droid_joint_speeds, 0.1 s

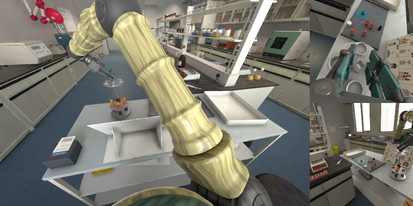R joints 135 -2 14 66 -42 -99 -48, 846 -232 335, -29 -63 -72, -91 41 0, 29. Torso joints 593. Base. Head -37 36. Camera 121 -52 608, 65 -49 -59, -60 -80 0

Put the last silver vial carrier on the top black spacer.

[-0.02, -0.01, 0.00, 0.01, 0.01, 0.01, 0.02, 0.84, 0.000, 0.000, 0.000, 0.00, 0.00, 0.00]
